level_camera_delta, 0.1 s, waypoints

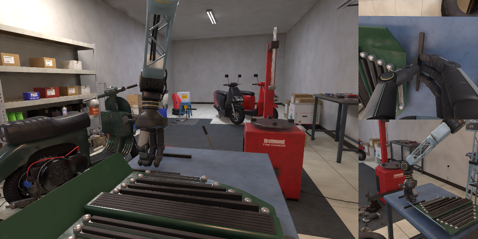R -117 274 709, -7 97 -25, 24 26 93, 4, tips 0 -9 172, 30 12 178, 0 19 178, -30 12 178. Camera 1142, 0 18 98, 100 2 0

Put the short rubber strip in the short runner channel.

R500500499500501500503t500497504i500500500m500500500r500500500
